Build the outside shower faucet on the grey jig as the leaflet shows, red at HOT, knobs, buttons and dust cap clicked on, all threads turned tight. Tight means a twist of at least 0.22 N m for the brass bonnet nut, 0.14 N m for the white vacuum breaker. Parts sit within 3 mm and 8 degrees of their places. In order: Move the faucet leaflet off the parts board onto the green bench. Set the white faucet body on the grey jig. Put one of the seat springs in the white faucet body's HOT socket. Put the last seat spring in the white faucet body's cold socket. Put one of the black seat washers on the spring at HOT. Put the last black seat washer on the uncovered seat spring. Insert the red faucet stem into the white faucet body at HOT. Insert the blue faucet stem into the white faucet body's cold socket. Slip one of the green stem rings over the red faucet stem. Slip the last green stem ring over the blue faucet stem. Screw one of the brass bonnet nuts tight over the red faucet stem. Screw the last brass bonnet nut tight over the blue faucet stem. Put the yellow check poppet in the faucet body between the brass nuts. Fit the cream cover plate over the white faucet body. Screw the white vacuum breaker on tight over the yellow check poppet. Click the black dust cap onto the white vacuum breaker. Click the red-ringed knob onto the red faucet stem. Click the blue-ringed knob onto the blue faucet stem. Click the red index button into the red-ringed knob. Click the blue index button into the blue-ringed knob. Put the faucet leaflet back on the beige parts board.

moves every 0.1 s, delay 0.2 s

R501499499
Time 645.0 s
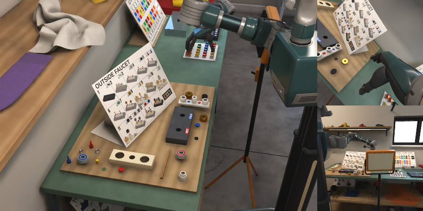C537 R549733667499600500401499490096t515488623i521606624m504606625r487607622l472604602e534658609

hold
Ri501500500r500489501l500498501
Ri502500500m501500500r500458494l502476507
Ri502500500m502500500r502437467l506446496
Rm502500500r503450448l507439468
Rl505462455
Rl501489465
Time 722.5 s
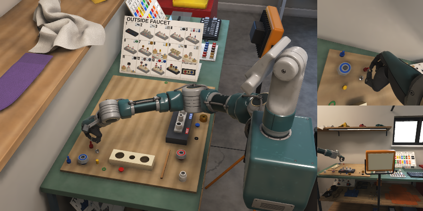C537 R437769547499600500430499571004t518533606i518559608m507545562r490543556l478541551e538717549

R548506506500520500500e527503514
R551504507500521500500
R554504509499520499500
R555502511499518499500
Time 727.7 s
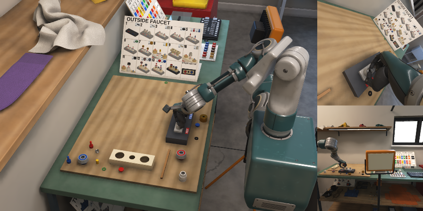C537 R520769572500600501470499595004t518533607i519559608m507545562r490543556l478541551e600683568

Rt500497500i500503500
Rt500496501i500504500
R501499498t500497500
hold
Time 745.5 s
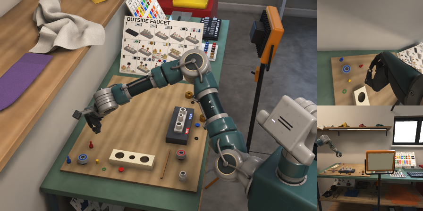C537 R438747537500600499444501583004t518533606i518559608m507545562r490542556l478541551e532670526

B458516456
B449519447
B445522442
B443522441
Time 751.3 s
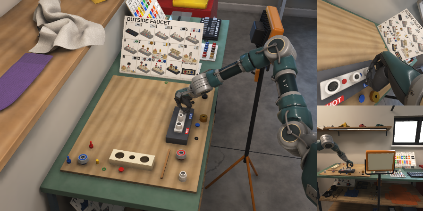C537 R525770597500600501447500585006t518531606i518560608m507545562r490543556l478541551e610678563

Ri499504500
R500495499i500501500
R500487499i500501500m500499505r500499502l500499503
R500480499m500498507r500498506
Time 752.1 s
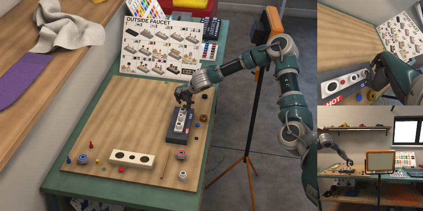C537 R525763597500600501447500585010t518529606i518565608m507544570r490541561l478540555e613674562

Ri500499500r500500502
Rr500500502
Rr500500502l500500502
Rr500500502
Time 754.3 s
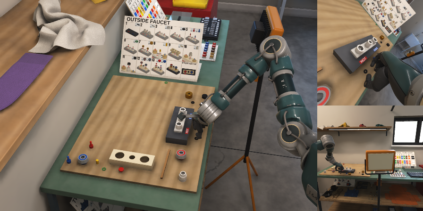C537 R539777563499600500491500600014t517526606i518567608m507543574r490541566l479539560e604679563

hold
hold
hold
hold
R501500500
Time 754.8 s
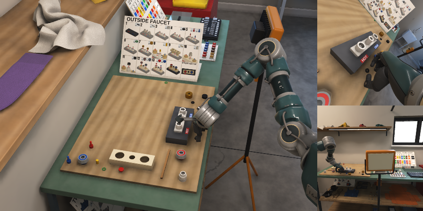C537 R540779564500600500495500600014t517526606i518567608m507543574r490541566l479539560e602680564

R501502501
R501504502
R501505502
R501504502
R501504502
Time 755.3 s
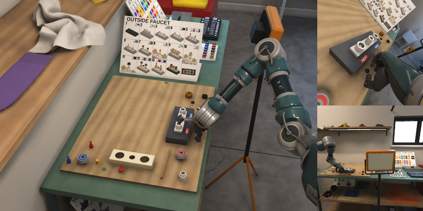C537 R540781565500600500495500600014t517526606i518567608m507543574r490541566l479539560e602681564

R500505502
R500505502
R500505501
R501505500
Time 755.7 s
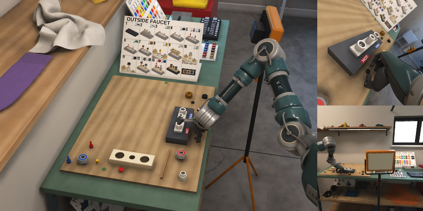C537 R540783566500600500495500600014t517526606i518567608m507543574r490541566l479539560e601681564

R501505499
R501505499
R500504499
R500504499
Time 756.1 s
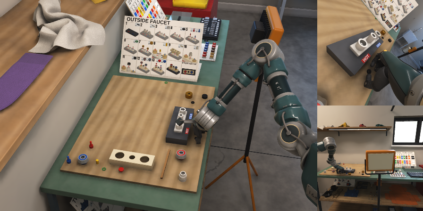C537 R540785566500600500495500600014t517526606i518567608m507543574r490541566l479539560e600682564

R500503499
R500500499i499501500
hold
hold
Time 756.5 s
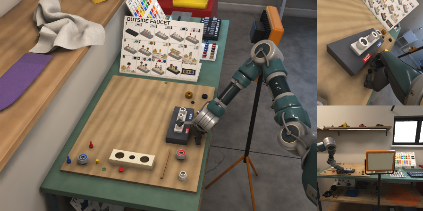C537 R540786566500600500495500600014t517526606i517567607m507543574r490541566l479539560e599683564

R501499499
Rt501500500i500501501
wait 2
Rt500505500i500495500
hold
Ri501495500
Rt500502500i501495500
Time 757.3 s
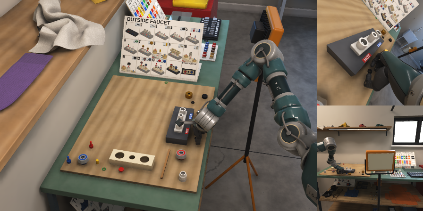C537 R540786566500600500495500600010t517529606i518564608m507543574r490541566l479539560e600682564

Ri501495500
Rt500502500i500495500
Rt500503500i500495500
Rt500500499i500499499
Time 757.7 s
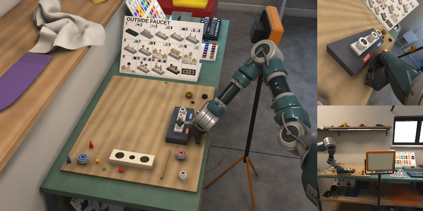C537 R540786566500600500495500600005t517531607i518559608m507543574r490541566l479539560e600682564

Rt501502498i501497498m500500499r500500499l500500499
Rt501503498m500500497r500500497l500500497
Rt500504498i500496498
Rt500504498i500495498m500500497r500500497l500500497
Rt500504498m500500497r500500497l501500498
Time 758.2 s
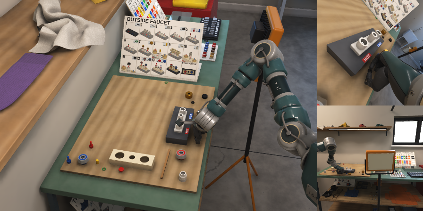C537 R540786566500600500495500600004t518532606i519559608m507544572r490541564l479539558e600682564

Rt500505497i501494497m500500497l501501498
Rt500506497i501493497m500500497r500500497l501501498
hold
Rm500500497r500501497l500500498
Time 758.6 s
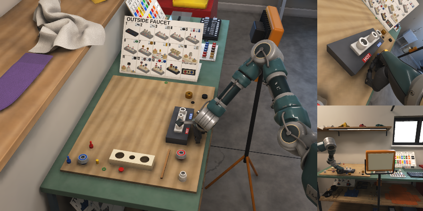C537 R540786566500600500495500600003t518533606i518559608m507544568r490541560l479540555e600682564

hold
Rm500500497l500500498
Rm500501498r499501498l500501498
hold
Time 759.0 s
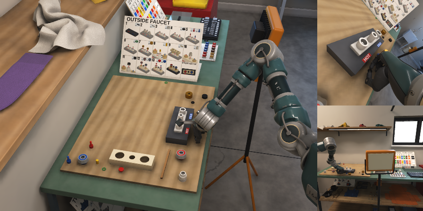C537 R540786566500600500495500600003t517533607i518558608m507544565r490542557l479540552e600682564

R500501499
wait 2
R500493499
R500483499
R497472500
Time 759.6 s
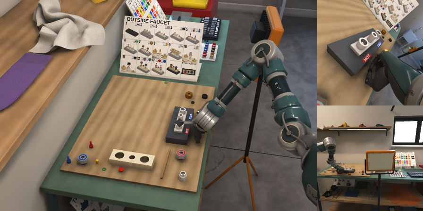C537 R540786566500600500495500600003t517533607i518558608m507545563r490542556l478541551e600682564

R492467501500499500500
R483467504500495501500
R475472506500491500500
R471479507500488500500
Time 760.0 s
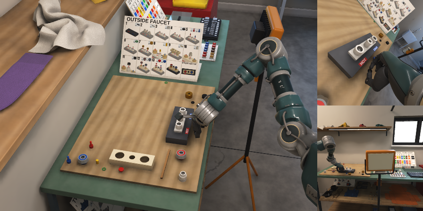C537 R538775567500600500494500600003t517533607i518558608m507545563r490542556l478541551e605678563

R471485508500487500500
R474491507501489501500
R478495506501491501500
R485501505500494500500
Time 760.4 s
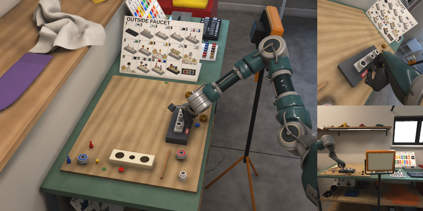C537 R526767570500600499477501597003t517533607i518558608m507545563r490542556l478541551e604678563

R492505504500496500500
R497506501
hold
hold
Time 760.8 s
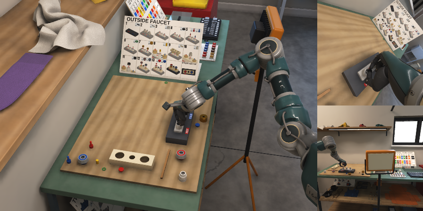C537 R520768572500600500470500595003t517533607i518558608m507545563r490542556l478541551e601680564

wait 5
R502500499
R502501499
R502502498
R501503498
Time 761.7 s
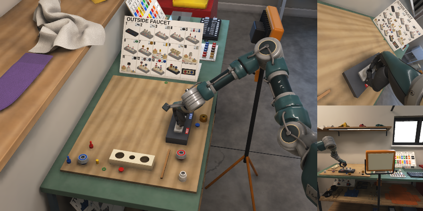C537 R521768572500600500470500595003t517533607i518558608m507545563r490542556l478541551e601680564

R501503499
R501503499
R501502499
R500502499
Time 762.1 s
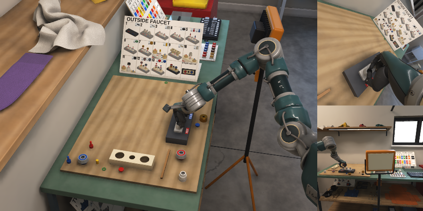C537 R521770572500600500470500595003t517533607i518558608m507545563r490542556l478541551e601680564

hold
R500499499
hold
hold
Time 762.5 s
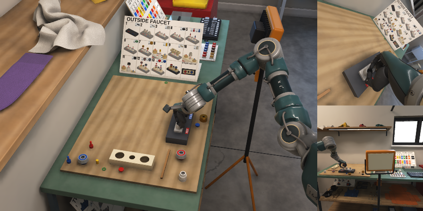C537 R521770572500600500470500595003t517533607i518558608m507545563r490542556l478541551e601680564

R501500499
hold
hold
Rt500504498i501495498m500500499r500501500l500501500
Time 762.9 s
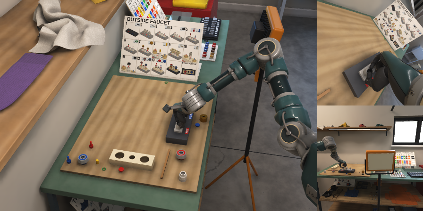C537 R521770572500600500470500595003t517533607i518558608m507545563r490542556l478541551e601680564

Rt500502499i500498499m500500499l500501500
Rt500499500i500501500m500500501r500499500l500499500
Rt500498500m500500501r500499500l500499500
Rt500497500i500502500
Rt500497500i499503500
Rt500496500i499505500
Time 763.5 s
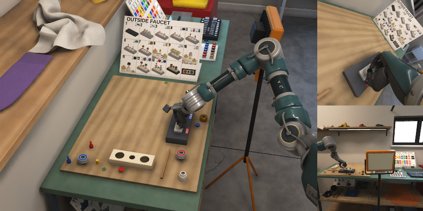C537 R521770572500600500470500595005t517532607i518559608m507545564r490542556l478541551e601680564

Ri499505500
R500498499
R500491499i500501500
R501483499t500501500m500499502r500500502l501500501
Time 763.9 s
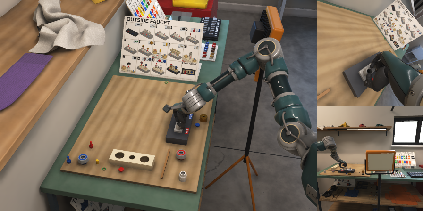C537 R521770572500600500470500595012t517528606i518564608m507545564r490542556l478541551e601680564

R501478499t500502500m500499505l501500503
R501479499m500500506r500499506l501499503
R500487499m499500506r500499504l501498505
Rm499500505l500499503
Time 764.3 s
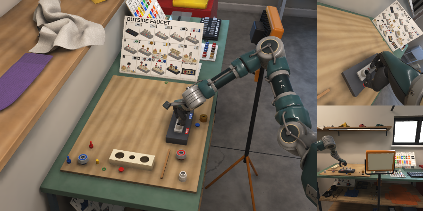C537 R521763572500600500470500595010t517529607i518564608m507543567r490542558l478541553e604678563

Rm500500504r500500502l500500503
R501500499m500500502r500500502l500500503
Rm500500501r500500502l500500502
Rr500500502l500500502
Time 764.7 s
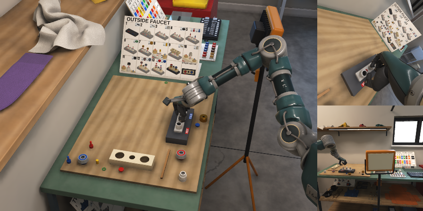C537 R521761572500600500470500595009t517529606i518565608m506544573r490541562l478539557e604678563

Rr500500502l501500501
Rr500500502
hold
R501494500500501500500t500496500i499503500
R501485502500503500500
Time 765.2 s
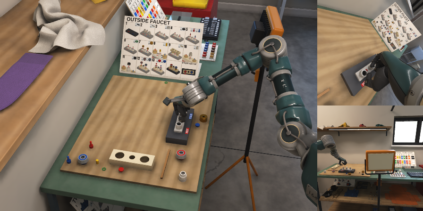C537 R521761572500600500470500595009t517529606i518565608m506543574r490540566l479539560e604677563

R504480511500506501500t500497500
R509483525500509500500i500501500
R514491539500512500500
R517499548500515500500
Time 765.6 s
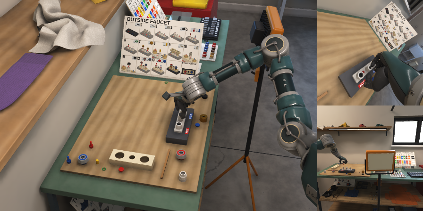C537 R522755577500600500477500597015t517526606i517568608m506543574r490541566l479539560e607676562

R518504552501518500500
R518506553501519500500
R518507552501520500500
R518508552501520500500
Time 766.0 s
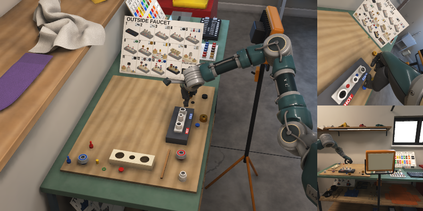C537 R529757597500600500500500600015t517526606i517568608m506543574r490541566l479539560e607676562

R517512548501519500500
R516518544501517500500
R514524537500515500500
R511528528500513500500
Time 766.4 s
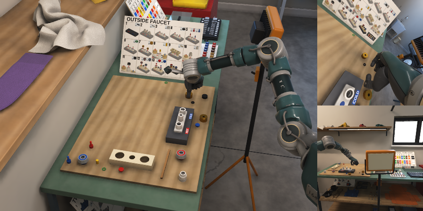C537 R535762618500600500526500596015t517526606i517568608m506543574r490541566l479539560e602681564

R508528519501511500500
R506527511501508500500
R504523506501506500500
R503519503501504500500
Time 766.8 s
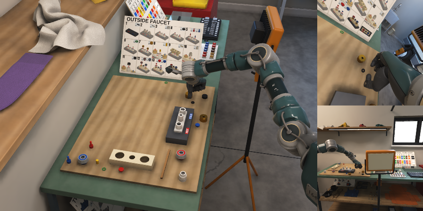C537 R539774627500600499541501591015t517526606i517568608m506543574r490541566l479539560e596689566

R501513501501503500500
R501506500
hold
R501498499500500500500
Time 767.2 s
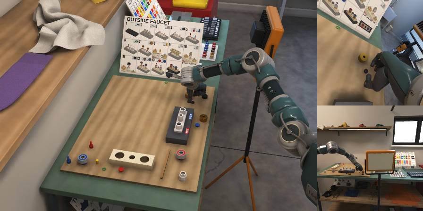C537 R539780628500600500545500589015t517526606i517568608m506543574r490541566l479539560e593692566

hold
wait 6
R501500498
R501502499
R501504500
